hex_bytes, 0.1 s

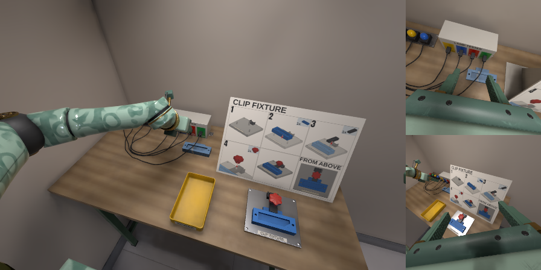R 382 221 163, -27 54 80, 92 -9 38, 110. L -84 427 495, 17 78 61, 96 0 -27, 60. Base. Head 16 43. Camera 580, 0 68 73, 100 0 0

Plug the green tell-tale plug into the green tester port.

800800800800800800000800800800800800800746800800800800800
